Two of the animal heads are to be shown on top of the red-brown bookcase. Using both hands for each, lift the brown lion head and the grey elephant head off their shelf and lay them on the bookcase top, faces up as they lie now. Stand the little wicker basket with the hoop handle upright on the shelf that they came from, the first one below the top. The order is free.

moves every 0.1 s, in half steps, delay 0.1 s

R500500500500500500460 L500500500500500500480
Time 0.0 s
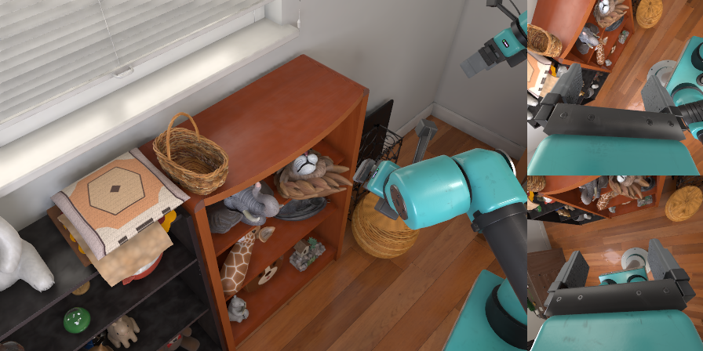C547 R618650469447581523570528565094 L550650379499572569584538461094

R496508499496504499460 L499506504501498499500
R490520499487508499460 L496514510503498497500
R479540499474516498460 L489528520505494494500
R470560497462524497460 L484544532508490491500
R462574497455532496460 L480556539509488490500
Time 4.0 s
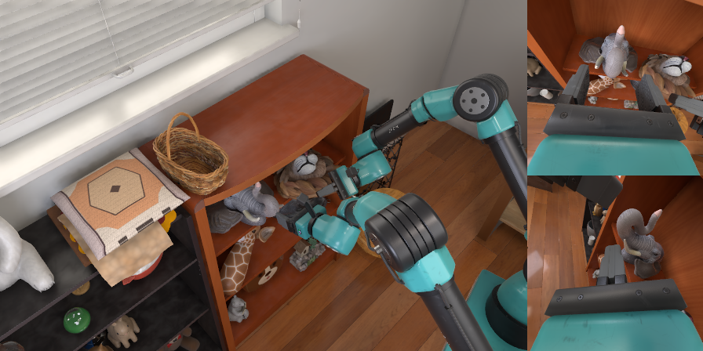C547 R533765471408523467460447575000 L510755450436531571574500567074

R455538505444532484500
R456538506444532484500
R456536506447532487500
R459532506450530489500
R468526506459524492500
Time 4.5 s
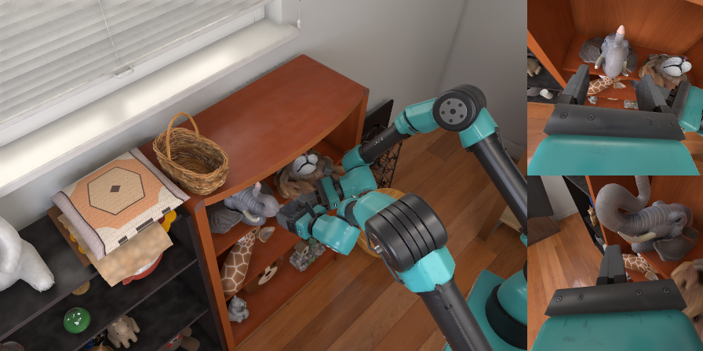C547 R520776472404523484483498599000 L510755450436531571574500567074

R479518502473516494500
R489510500484510496500
hold
hold
R500502500
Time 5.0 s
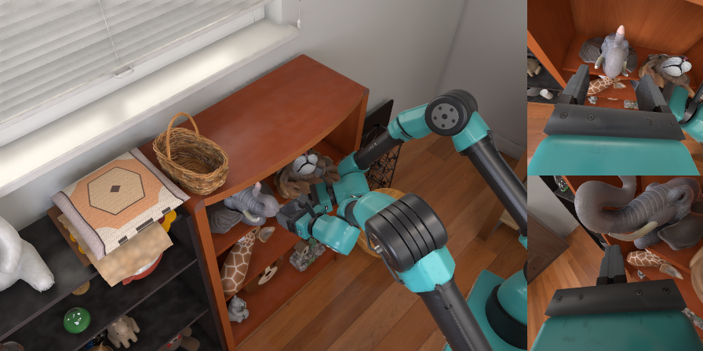C547 R516779473403524490494517598000 L510755450436531571574500567074

R493512502 L495506506
R485526502 L489514515
R470546503 L480524525
R459558503500502500500 L472528534500502500500
R448556501 L468530538
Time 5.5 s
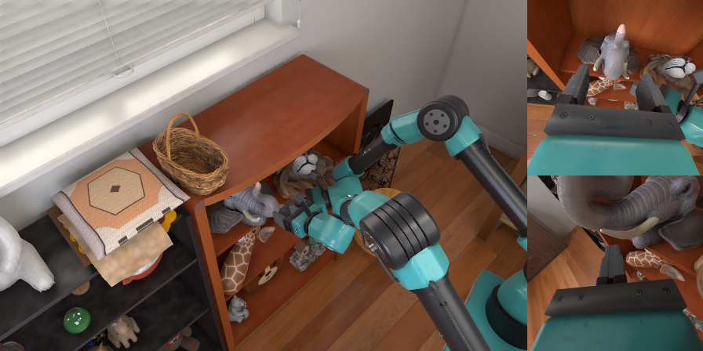C547 R511787473403524490494517598000 L507759454437531571574500567074

R445546498 L467524535
R445534495 L469520534
R446524494 L473514532
R453516495 L477510528
R463512496 L478510524
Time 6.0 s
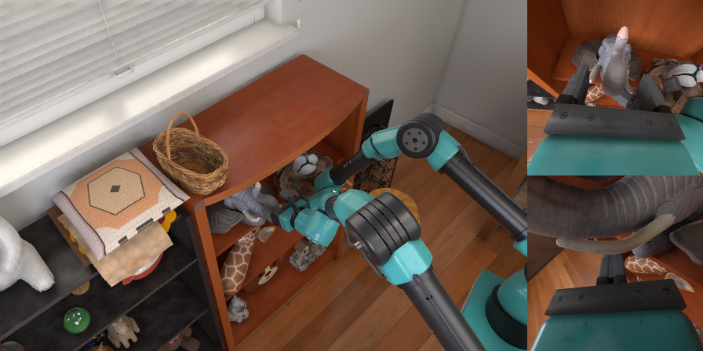C547 R496797473403524491495517598000 L498764464437531571575500566074

R473506497 L484508518
R483504498 L491506510
R492500500 L496502504
R497500500
hold
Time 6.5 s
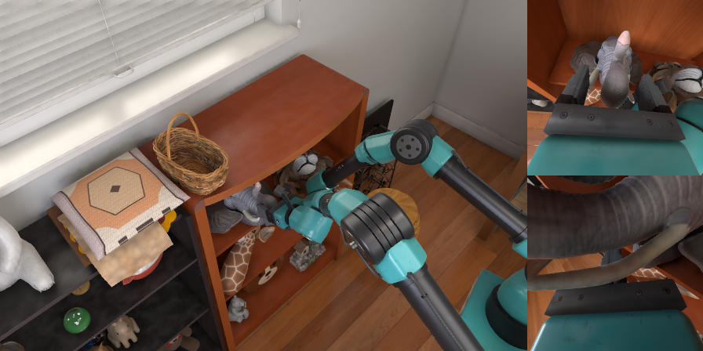C547 R491798472403524491495517598000 L495766467437531571575500566074

L500500500500500500460
L500500500500500500460
L500500500500500500460
L500500500500500500460
L500500500500500500460
L500500500500500500460
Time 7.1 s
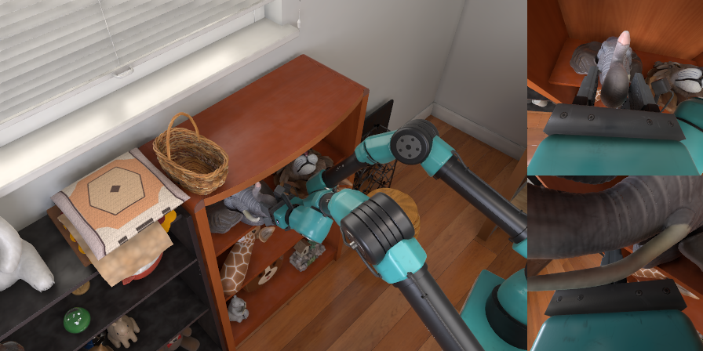C547 R491798472403524491495517598000 L495766467437531571575500566044

L500500500500500500490
L500500500500500500490
L500500500500500500490
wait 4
R499486501 L500494497
R497472500 L503488494
R497462494 L505478488
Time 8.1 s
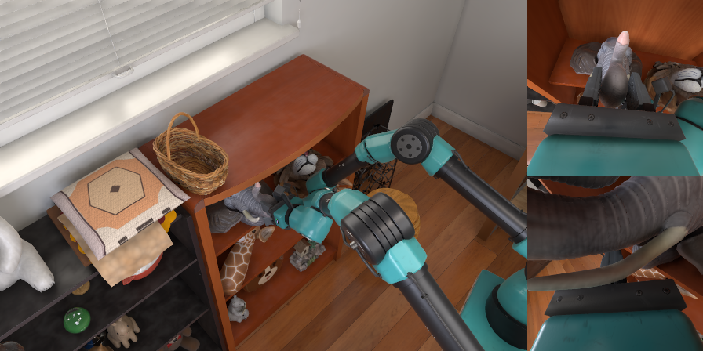C547 R491797472404525491495517598000 L495765467437530572575500566039

R497456494 L506476484
R497460494 L508482483
R496470499 L507492487
R496478502 L505498491
hold
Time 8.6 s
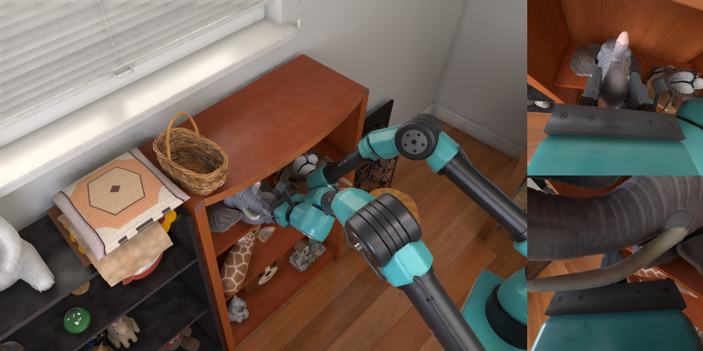C547 R491791469404526490495517598000 L496759464437529572575500566039

hold
hold
R506482497 L516504485
R519478482502500504500 L529498472497498497500
R537470463502498504500 L548490454497496497500
R550466451500496506500 L561486440499496499500
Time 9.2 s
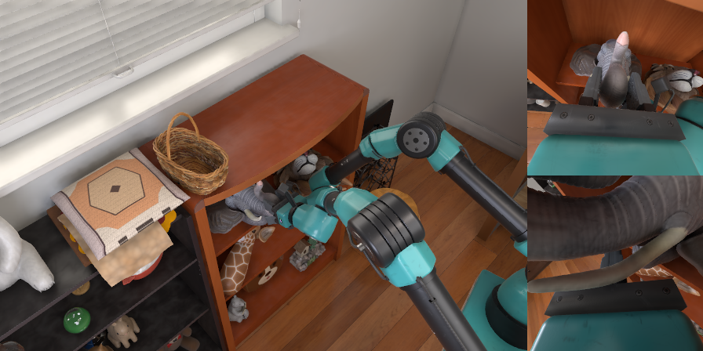C547 R494790467404526490494517598000 L498758462436530571574500567039

R561462442500496506500 L572482431499496499500
R564462439502496504500 L574482429498494496500
R568456438502494504500 L578476430497494497500
R568452443500494503500 L578472433497494497500
R569446449500494506500 L578464439500494497500
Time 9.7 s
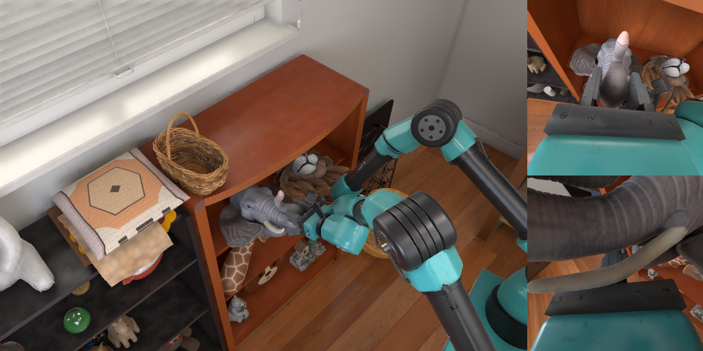C547 R511783450405526485489517598000 L516752445432530567571500571039

R570442453500492506500 L580460443500492497500
R570440456502492504500 L581458447497492497500
R570440456502492504500 L581458447499494499500
R568438456499494504500 L579456447499494499500
R568434456499494504500 L576452447497494497500
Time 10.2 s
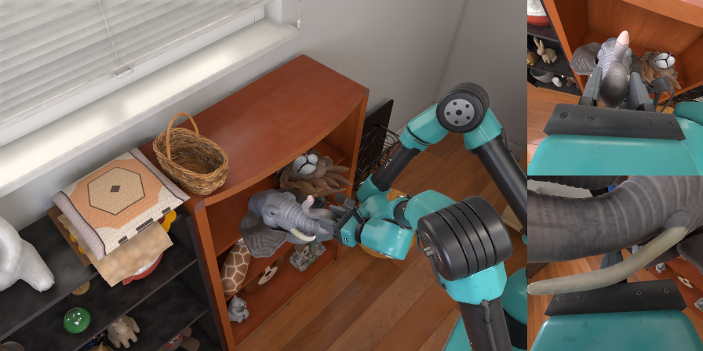C547 R531771435406526478482517597000 L537740431428530562565500576039

R565430454500494506500 L573446448497496497500
R560424452500496506500 L569440446499496499500
R558420452500496506500 L564436445499496499500
R555418455 L561434445
R548414463500498503500 L555428455500498500500
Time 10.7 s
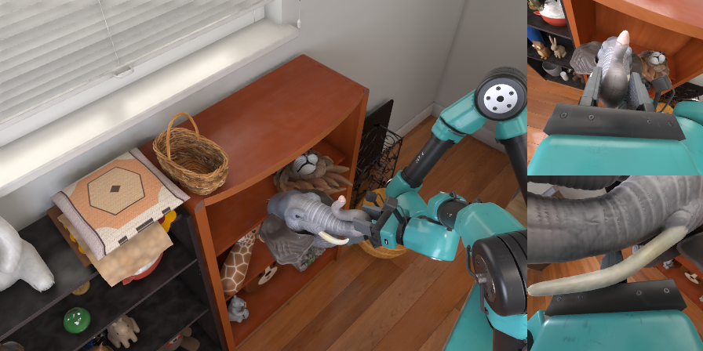C547 R549754421407526473477517596000 L555723417424531558561500579039

R540408472499498504500 L547422464
R528396485500498506500 L535412480499498499500
R517388499 L521402492
R509382508 L516398501
R506378511 L513396504
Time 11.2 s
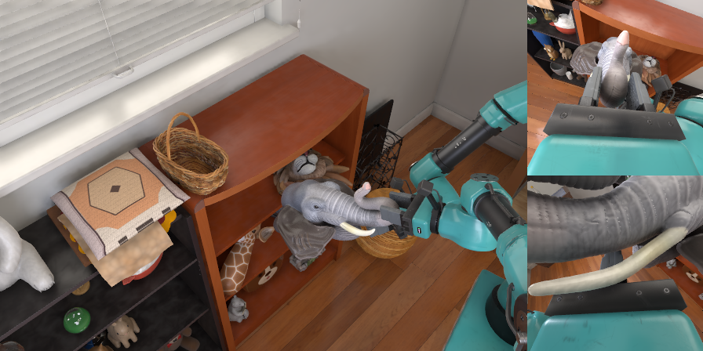C547 R560731414408526471475517595000 L565700410423531557559500580039

R501384520 L509400514
R494394530499504504500 L501410523500504500500
R482412546499506504500 L487428540501508499500
R470430559500508506500 L474446552501508499500
R455450570500510506500 L460466564499508499500
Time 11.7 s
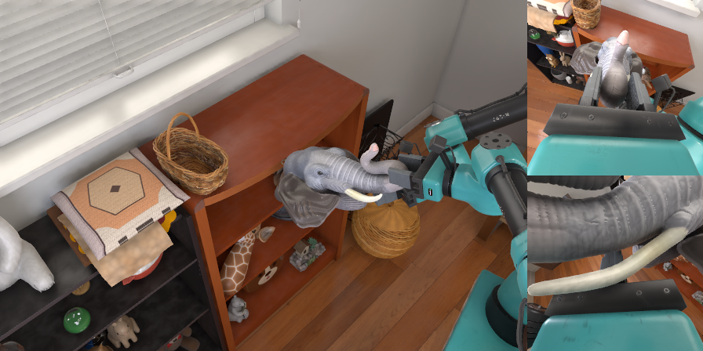C547 R560705420407526473477517596000 L565674416425530559562500578039

R443464573499510504500 L449482567499508499500
R432480576499510504500 L438498570499506499500
R427486577500508506500 L433506569500506500500
R422492578502508504500 L429510571500506500500
R424490577502508504500 L431510569499506499500
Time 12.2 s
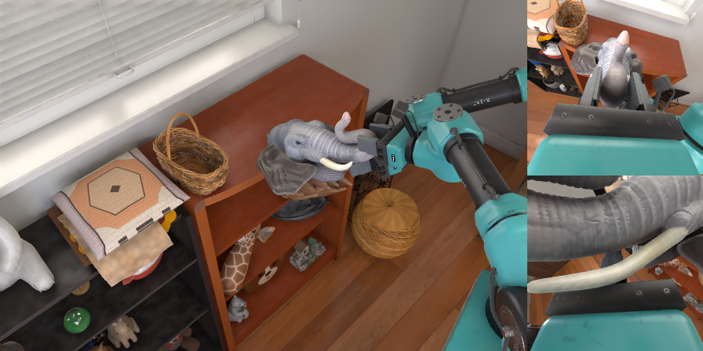C547 R545700439406526480484518597000 L550669435430530564568500574039

R425492575502508504500 L431510569498506496500
R425492578500508506500 L429512571500506497500
R424492577500508506500 L429512571499506499500
R425492578502508504500 L432512571499506499500
R424492577502508504500 L429512571499504499500
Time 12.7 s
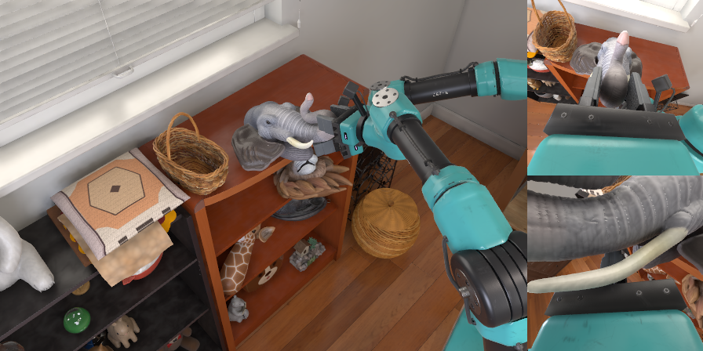C547 R525702459405526485490518598000 L530670454434530569572500569039

R428496575502508504500 L432516568499504499500
R435508568502508504500 L439528563499504499500
R446518559 L450538554499504499500
R463524540 L467544535
R480526522 L484544518
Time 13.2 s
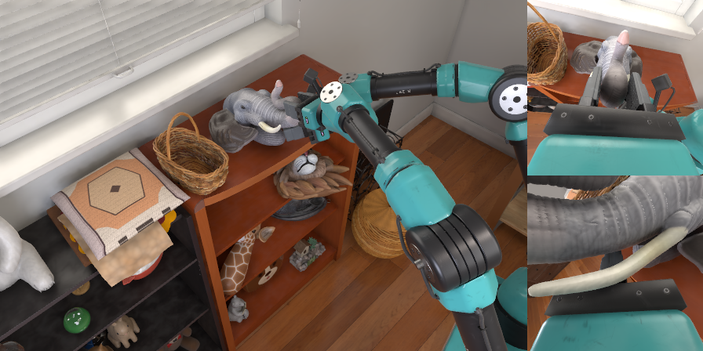C547 R507706478404526490495518598000 L512674472437530571575500566039

R495522509 L496536507
R501518501 L501526501
R504510496 L503514497
R506508497
hold
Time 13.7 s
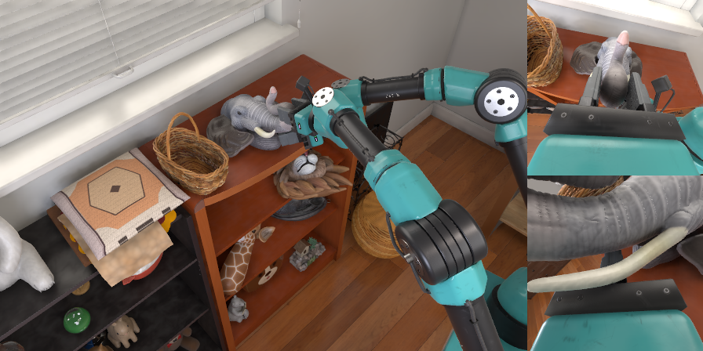C547 R505713480404525491495517598000 L510681475437530572575500566039

R501506499
hold
hold
hold
hold
L500502500500500500535
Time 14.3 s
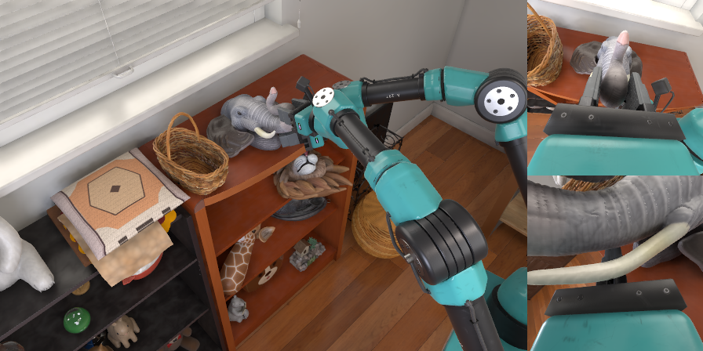C547 R506714480403524491495517598000 L510681475437531571575500566039

hold
hold
hold
hold
hold
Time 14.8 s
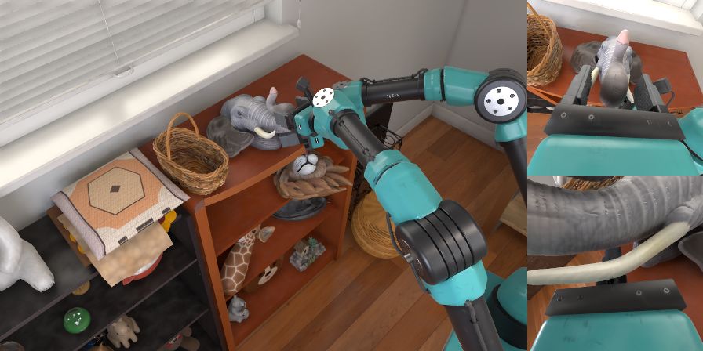C547 R506714480403524491495517598000 L510681475437531572575500566073

hold
hold
R507498501 L507498493
R514496502 L514494485
R526492502 L526486475
R535492503 L535482462
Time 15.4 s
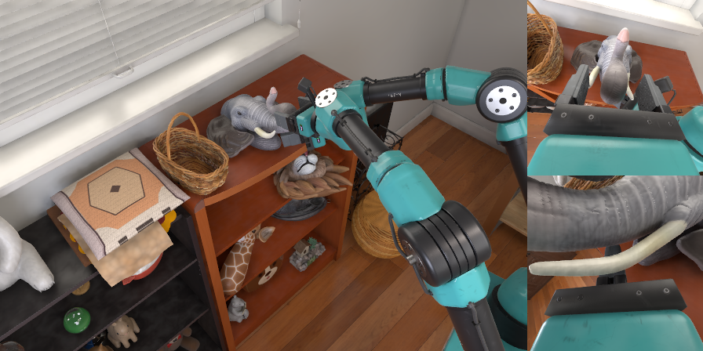C547 R507713480403524491495517598000 L511681473437530572575500566074

R548486504 L549474447
R554486506 L554476438
R565482509 L557486433497500503500
R572484507 L551510433495502506520
R575488501498504496500 L544540440495504512500
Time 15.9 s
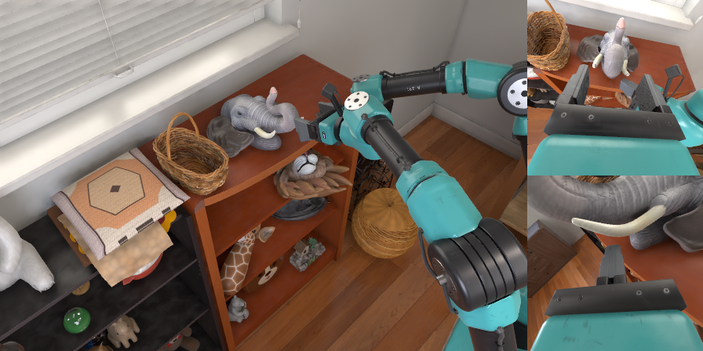C547 R521710481403524491495517598000 L524676458437530571575501566074

R571496497498510490540 L532570448492506517500
R567506489499520483540 L526588454489506520500
R562520483499528477540 L524596457490506523500
R553534487500534476540 L524598462490508526500
R545544493503536476540 L523596469491510524500
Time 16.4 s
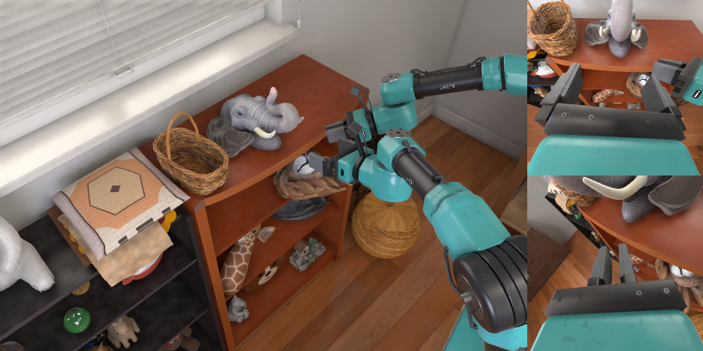C547 R540710479406535504511518598019 L533694444436525573577518561094

R534542499503528481540 L519574479492508517500
R516528504502520491540 L514550488493504513500
R509524505504516496540 L510540493495504512500
R509526502504514496539 L510538493496504510500
R510526504504516496500 L510538493496504510500
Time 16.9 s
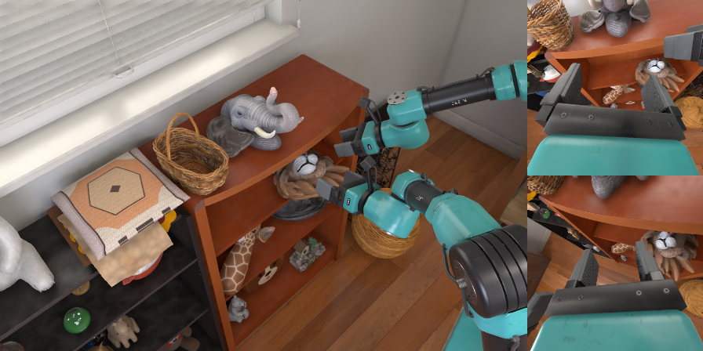C547 R548719479415546526536512593064 L538713438438519576576535554094

R512540511505522494500 L512556492494506516500
R514558521507530493500 L518582489492510523500
R510572528511534494500 L522602493490512529500
R506574532513532495500 L524606500488512530500
R500574535513528498500 L522606509487512532500
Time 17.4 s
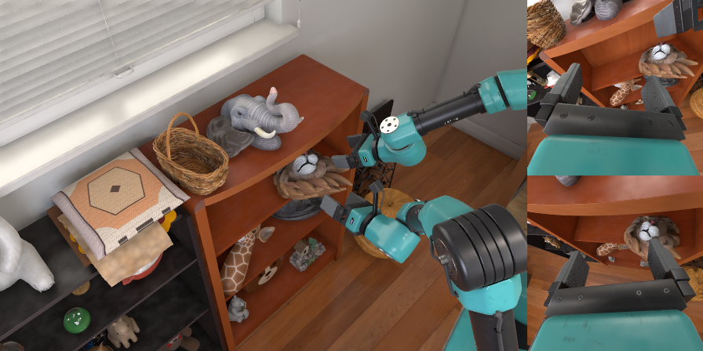C547 R551731483426548547556505583094 L542731436440513579572552546094

R496574537513526501500 L522604518487514534500
R490574540511524502500 L520604529487514534500
R489572541512522505500 L517600538489514533500
R487570540512520505500 L515596546489514533500
R485570540512518508500 L512594555487512534500
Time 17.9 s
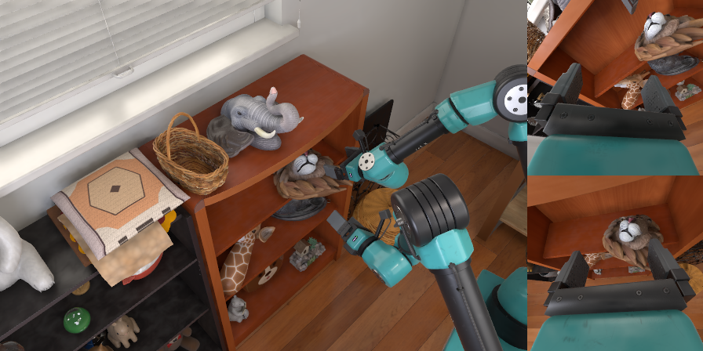C547 R549751494439540568574498568094 L547759442448505585556577530094

R483568542510518509500 L510588563486512533500
R482568540510516509500 L510582572487514532500
R483560536510512509500 L507576578487514532500
R486550530507510510500 L503572585488512530500
R489534520506508508500 L502566589488512530500
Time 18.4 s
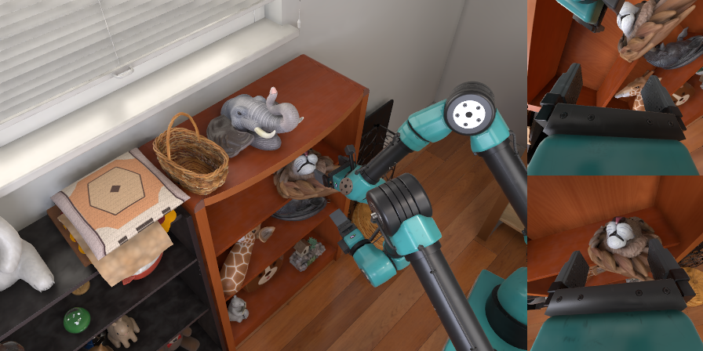C547 R545769505447529580583499556094 L550783461458501591532594514094

R495520512 L501560593488512530500
L499550592490510526500
L499546589490510523500
R500500500 L499534572491508519500
L498522550493504513500
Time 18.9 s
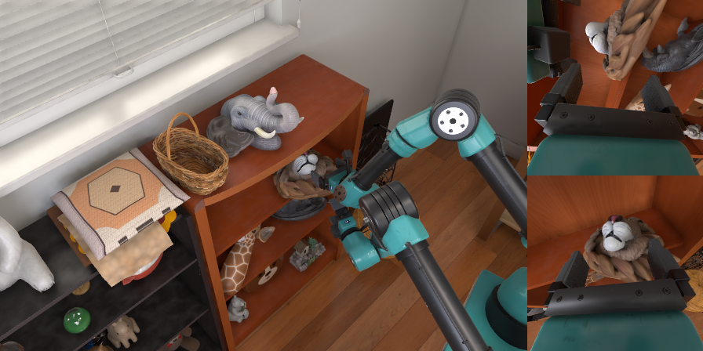C547 R543774507449524582585500553094 L550799486467499594507600503094

L498508528497502506500
L500502511499502501500
hold
hold
R499500501 L497500503
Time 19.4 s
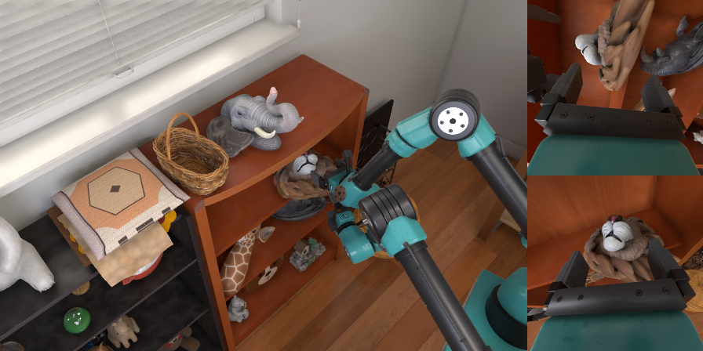C547 R543774507449525582585500553094 L550802493469500595500600500094

R492504512 L493502513
R483510525 L488506525
R471516544 L480508542
R460522555 L475510556
R461522560 L475508559
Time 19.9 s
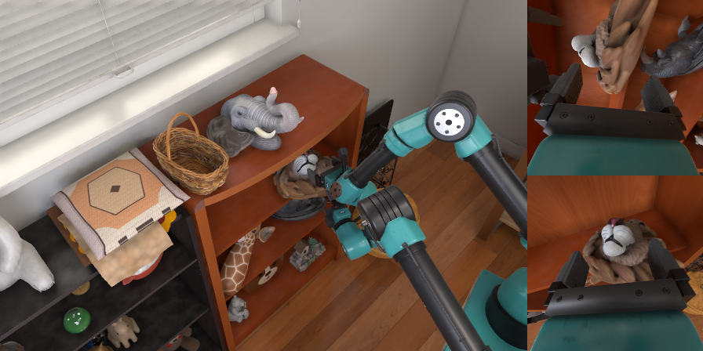C547 R540775513449524582585500553094 L547803498469500595500600500094

R465518552 L480502555
R471514546 L484502547
R476512538 L487500537
R483506525 L491500524
R489504515 L495500517
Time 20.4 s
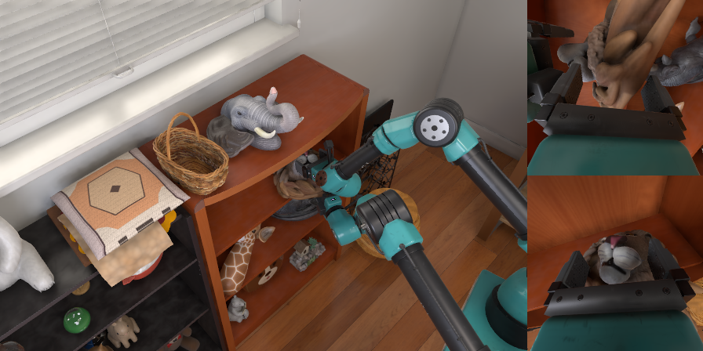C547 R531780527449525582585500553094 L542804512469500595501600500094

R496500507 L498500509
hold
R500500500
R500500500500500500460 L500500500500500500460
R500500500500500500460 L500500500500500500460
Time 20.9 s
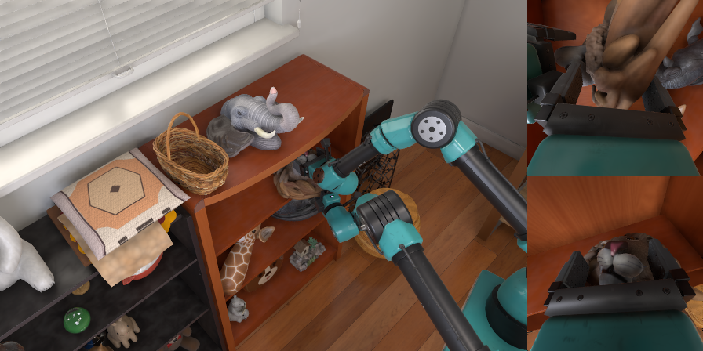C547 R529781529449525582585500553094 L542804514469500595501600500094

R500500500500500500460 L500500500500500500460
R500500500500500500460 L500500500500500500460
R500500500500500500460 L500500500500500500460
R500502497500500500490 L500494500501500501460
R500504497500500500490 L500494500500500500490
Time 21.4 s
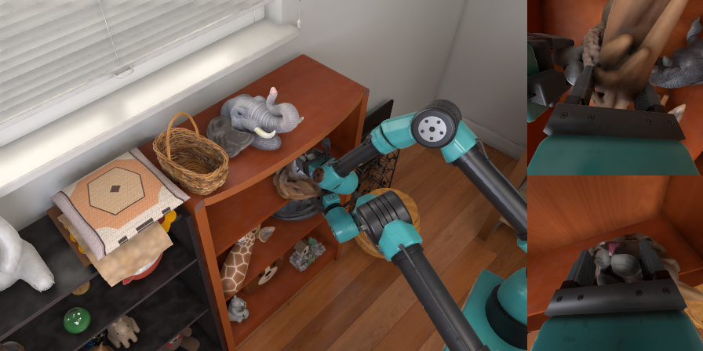C547 R530780529449524582585500553069 L541804514469500595500600500061

R500504497500500500490 L500494500500500500490
L501496501500500500490
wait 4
R501498499 L500490500
R503492497 L503486497
R505484494 L504476496
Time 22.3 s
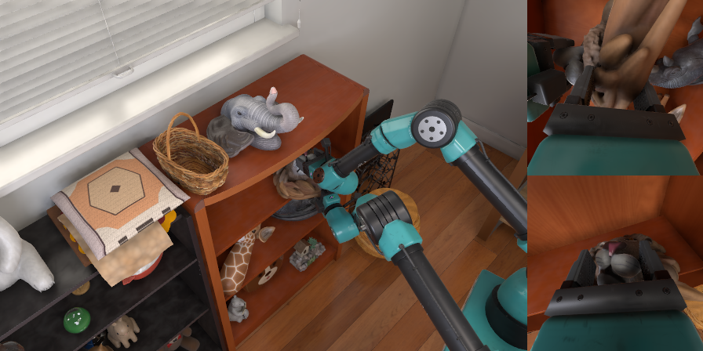C547 R530780529449524582585500553069 L542804514469500595500600500061

R508478491 L504472496
R507478490 L503474497
R505484491 L501482501
L499486504
hold
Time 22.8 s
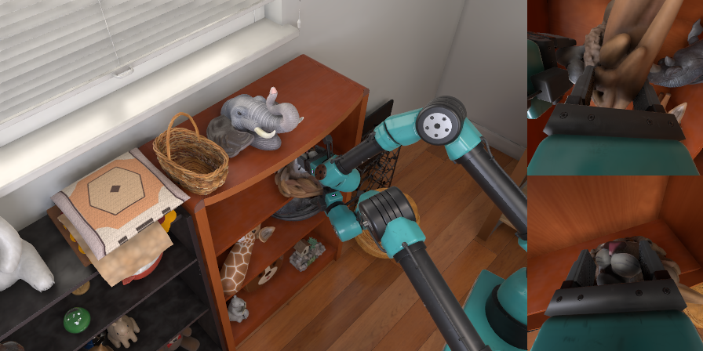C547 R531776528448524582585500553069 L543799512469501595501600499060

R503498494
hold
R504498493 L499496504
R512496481 L507494493
R524494468 L518490478
R540490447 L535486459
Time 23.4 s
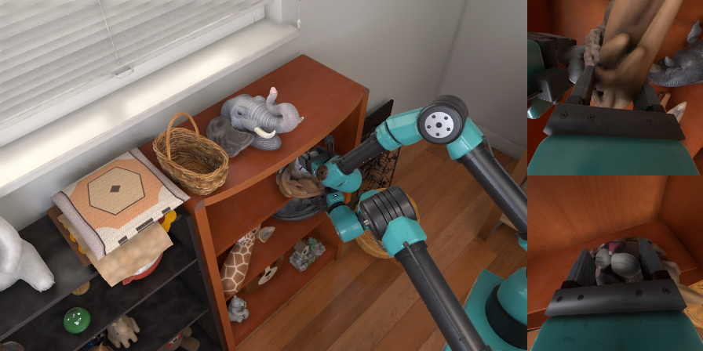C547 R532775526448524582585500553069 L545798510469501595501600499060

R555486431 L547484443
R565478421 L558476434
R569472422 L561468434
R569458425 L561456440
R570446434 L560444447
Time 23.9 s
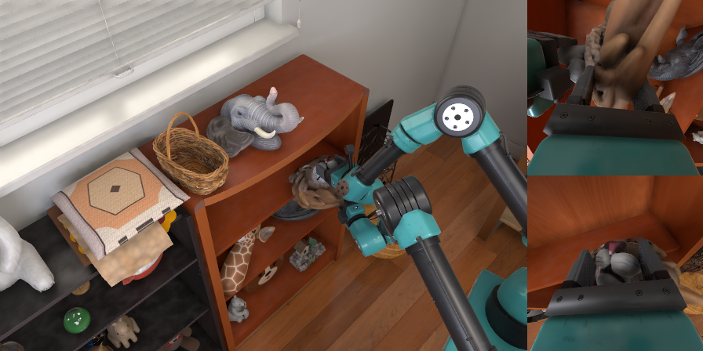C547 R547770509448524582585500553069 L560793492469501595501600500059

R570438439 L560434452
R570432442499502499500 L560430455
R567428445 L559426459501502501490
R566426449 L557424462
R563420449 L555418464
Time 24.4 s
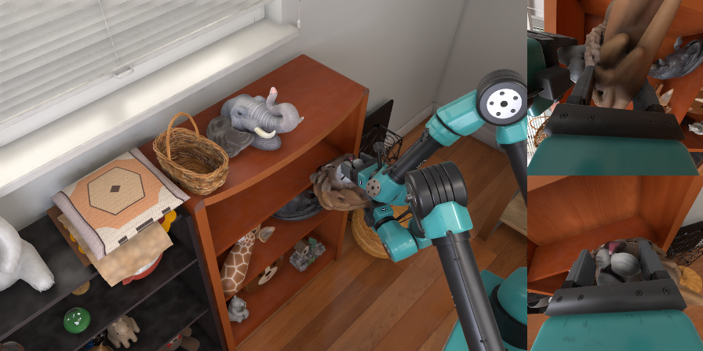C547 R564753494449524582585501553068 L577776478470501595501600500059

R560416452501502499500 L551414468
R556412457 L548410471
R555412461 L544408476
R548406471 L540404486
R539402481499500499500 L532400497
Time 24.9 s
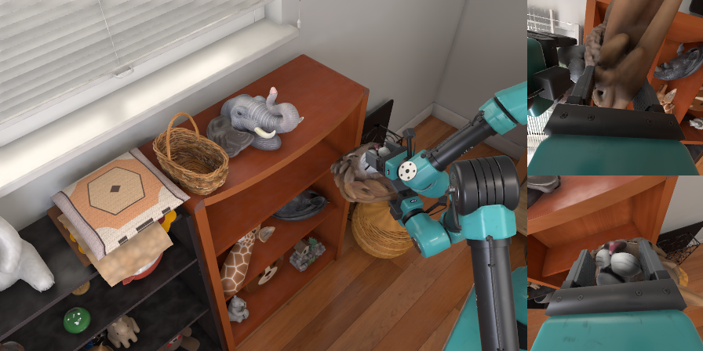C547 R579730485449523583585500552068 L591753468470501595501600499059

R531398493 L522396509
R526394502 L518390519
R520396508 L514392524
R519396512 L512392528
R509402525 L505398542503500503500
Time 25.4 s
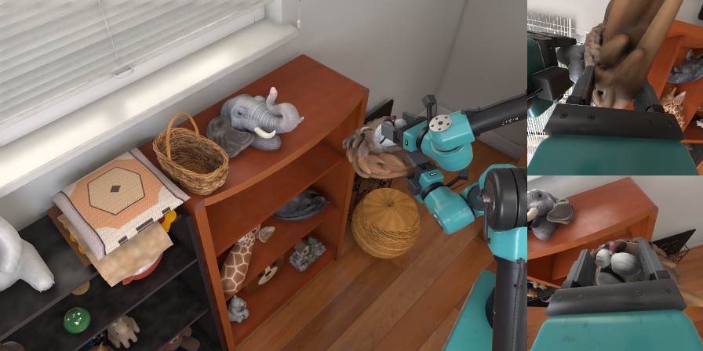C547 R585702486450524583585499552068 L598726469470502595501600499059

R502414540 L495410555
R484434556 L479430570
R467456565 L462454582
R449480573499500501500 L446476589
R439494575 L434492589
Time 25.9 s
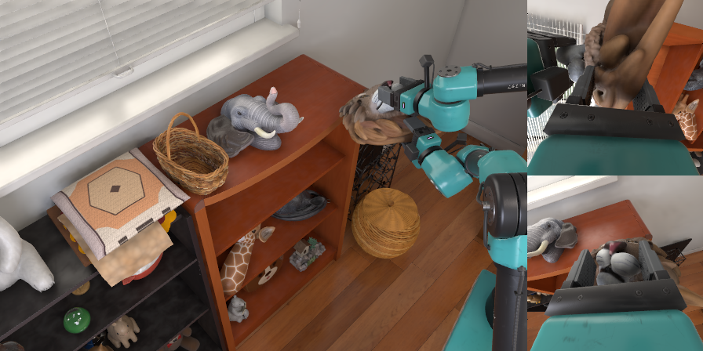C547 R581685502449524583585499552068 L593708485470501595501600499059

R431504572 L427500588
R431508572 L427504588
R429510571 L426506586
R431512569 L428510584
R439520560 L436516575
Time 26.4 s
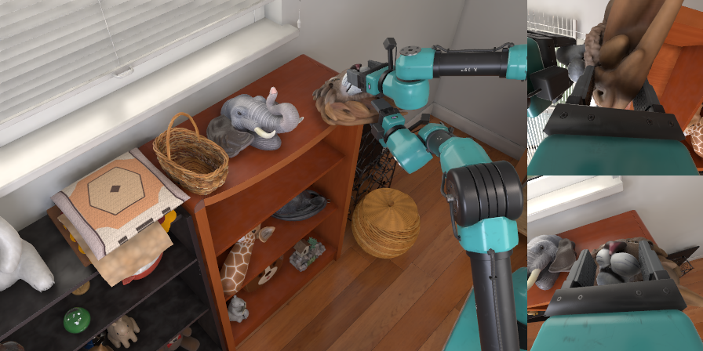C547 R562686524449524583585500552067 L574710507470501595501600499059

R447528552 L445526566
R464534530 L462530547
R482534513 L479532529
R494526500 L492524514
R498520496 L495518509
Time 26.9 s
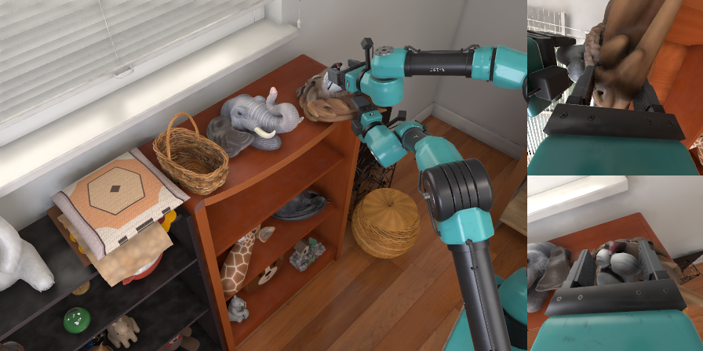C547 R552694535449523583585500552067 L564718519470498595500600502059

R498516496 L499510504
hold
hold
L499502504
L499502504491500498535
hold
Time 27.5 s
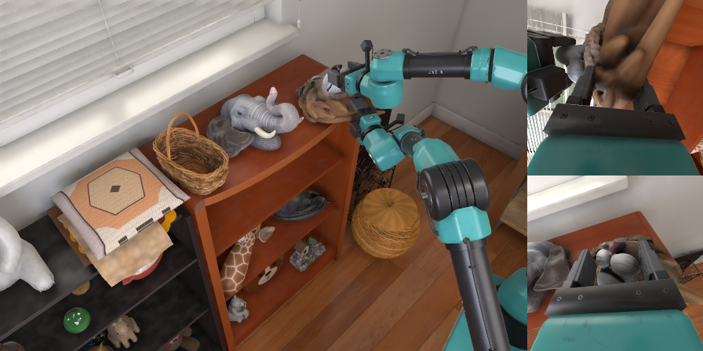C547 R552695535449523583585500552067 L564719519470496595499600504059

hold
R497502500
hold
hold
L500502497
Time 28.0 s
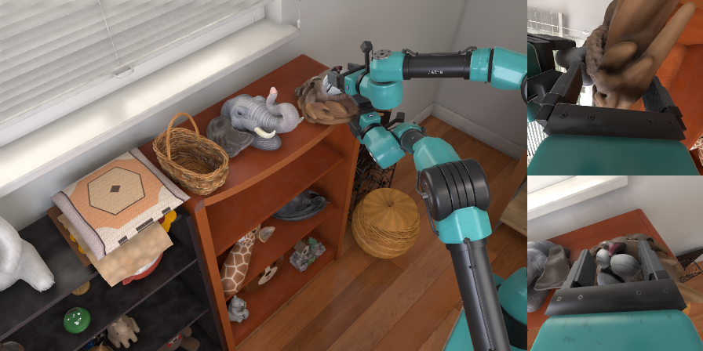C547 R552696535449524583585501552067 L564719520470500595500600500094

R489500509 L505502486
R480498519 L509500470
R466496537 L516500450
R454496553 L523500431
R453496554 L524500424
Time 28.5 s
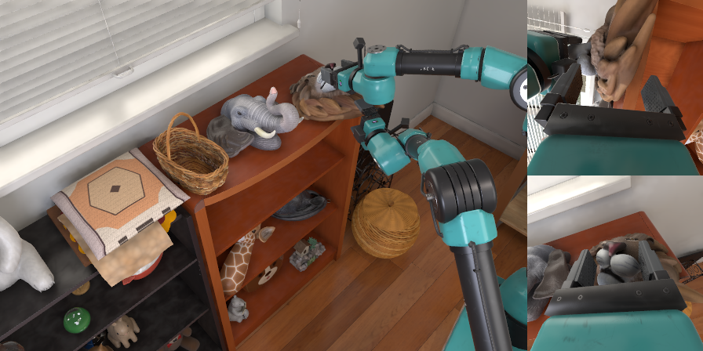C547 R547696540449525583585502552067 L567720511470500595500600500094

R451498556503500500490 L523500428
R465494541 L519502444
R476494526 L513500463
R488496513 L506500481
R496496504
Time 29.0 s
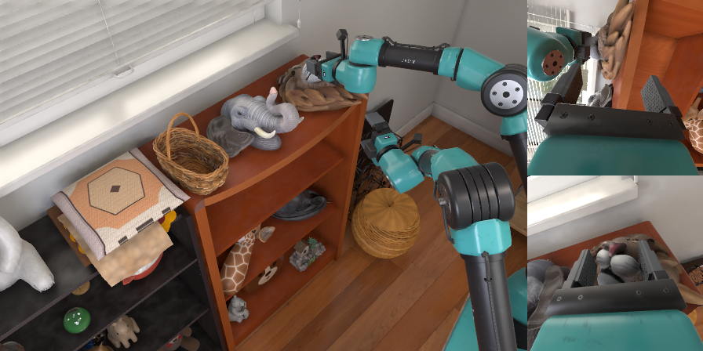C547 R537696551449524583585501552066 L571720496470500595500600500094

hold
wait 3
R503496500503500497500
R503498500503500497528
hold
hold
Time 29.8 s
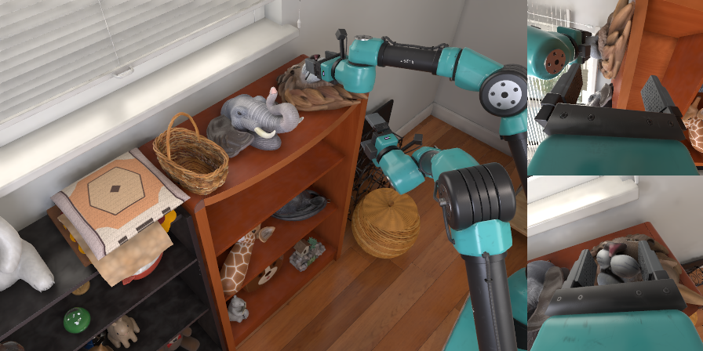C547 R537695552449524583585501552070 L571720496470500595500600500094

hold
hold
hold
hold
hold
R503498494 L487498491500498497460
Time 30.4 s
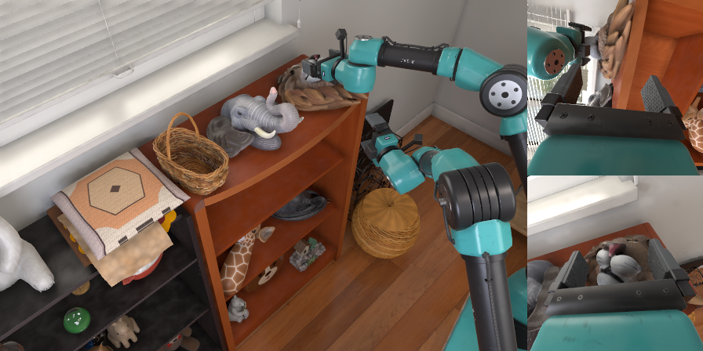C547 R537695551450524583586500552094 L571720496470500595500600500094

R507496487 L472494477498492493460
R512492478 L452488458497484486460
R519492471 L434484445496478480467
R524488459 L419480434498472476500
R529488454 L414482431499470475500
